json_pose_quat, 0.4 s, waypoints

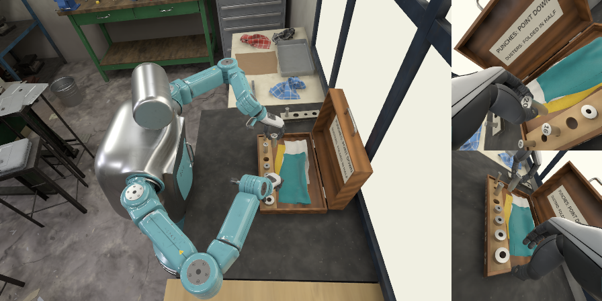R 493 -114 132, -1 0 -100, 64 77 -1, 51, tips 15 14 125, 21 79 126, 4 80 126. L 526 158 141, 0 0 -100, -100 -9 0, 17, tips 15 -30 124, 21 -62 125, 4 -62 125. Base. Camera 461 -613 1005, -13 63 -77, 99 5 -12
{"right": {"position": [0.493, -0.114, 0.132], "rotation": [0.003, -0.341, -0.940, 0.002], "gripper": 0.051, "thumb": [0.015, 0.014, 0.125], "index": [0.021, 0.079, 0.126], "middle": [0.004, 0.080, 0.126]}, "left": {"position": [0.526, 0.158, 0.141], "rotation": [0.001, -0.739, 0.674, 0.000], "gripper": 0.017, "thumb": [0.015, -0.030, 0.124], "index": [0.021, -0.062, 0.125], "middle": [0.004, -0.062, 0.125]}, "base": [0.000, 0.000, 0.000]}

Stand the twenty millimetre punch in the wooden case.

{"right": {"position": [0.493, -0.114, 0.133]}, "left": {"position": [0.494, 0.127, 0.109], "rotation": [-0.003, -0.709, 0.705, -0.002], "gripper": 0.003, "thumb": [0.016, -0.048, 0.118], "index": [0.020, -0.049, 0.121], "middle": [0.004, -0.056, 0.123]}}
